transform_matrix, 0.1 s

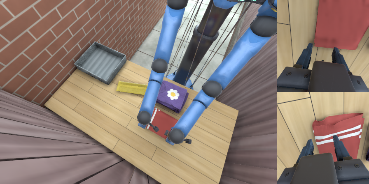R 654 -93 65, -10 -1 -99, -99 -1 10, 55. L 654 95 65, -11 0 -99, -99 0 11, 55. Base. Camera 821 -21 977, -35 -23 -91, -50 87 -3
right matrix: 0.008 -0.995 -0.101 0.654 -1.000 -0.007 -0.007 -0.093 0.006 0.101 -0.995 0.065; gripper: 0.055
left matrix: 0.001 -0.994 -0.108 0.654 -1.000 -0.001 0.000 0.095 0.000 0.108 -0.994 0.065; gripper: 0.055
base: 0.000 0.000 0.000

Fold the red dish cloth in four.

right matrix: 0.009 -0.995 -0.100 0.654 -1.000 -0.009 -0.006 -0.093 0.006 0.100 -0.995 0.046
left matrix: 0.001 -0.994 -0.108 0.654 -1.000 -0.001 0.000 0.095 0.000 0.108 -0.994 0.047
